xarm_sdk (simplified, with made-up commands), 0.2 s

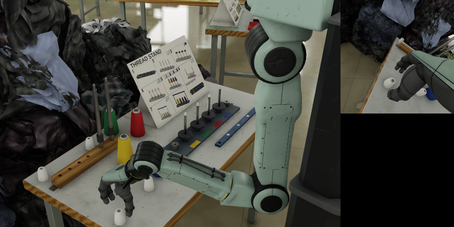R 415 219 834, 0 0 -100, 100 1 0, 71, tips 19 11 149, 31 101 150, 8 101 150, -13 49 80. Camera -336 761 1695, 60 -62 -51, -72 -69 -1
arm.set_servo_cartesian([414.6, 218.7, 833.7, 179.9, 0.0, 90.5])
arm.set_gripper_position(524)
arm.move_thumb(19.5, 10.7, 148.7)
arm.move_index(31.1, 101.0, 150.2)
arm.move_middle(8.3, 100.8, 150.0)
arm.move_ring(-13.1, 48.6, 79.6)

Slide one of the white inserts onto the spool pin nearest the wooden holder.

arm.set_servo_cartesian([415.2, 218.3, 831.4, 180.0, -0.2, 90.5])
arm.set_gripper_position(522)
arm.move_thumb(19.4, 11.0, 148.7)
arm.move_index(31.1, 101.2, 150.2)
arm.move_middle(8.3, 99.9, 150.0)
arm.move_ring(-13.1, 48.6, 79.8)
